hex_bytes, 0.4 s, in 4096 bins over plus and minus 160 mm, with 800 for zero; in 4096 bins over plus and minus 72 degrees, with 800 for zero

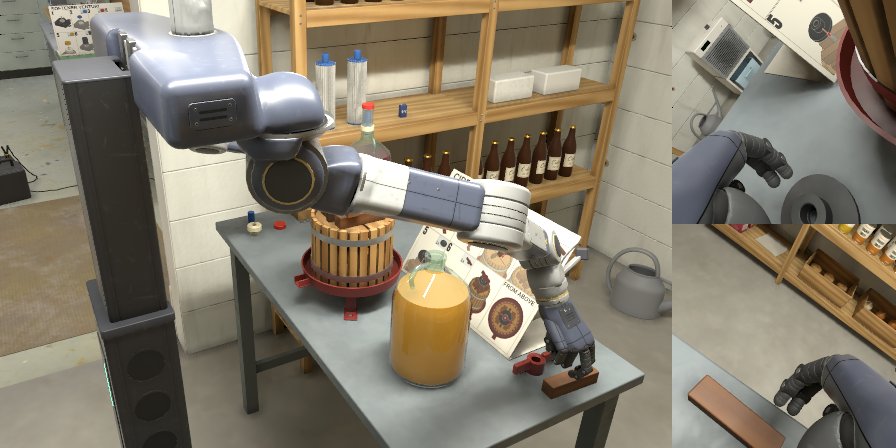R 445 769 934, 0 97 24, 52 21 -83, 48, tips 15 15 124, 24 78 125, 6 78 125, -10 40 66, -21 39 60. L 29 790 1518, -4 100 0, -100 -4 2, 56, tips 15 -11 124, 24 -82 125, 7 -83 126, -10 -40 66, -22 -39 60. Base. Camera 1604, 0 46 89, 100 0 0

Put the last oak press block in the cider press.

7ED8388ED7EC8318CB800800800800800800800800800800800800800800800800800800800800800800696800800800800800800800800800800800800800800800800800800
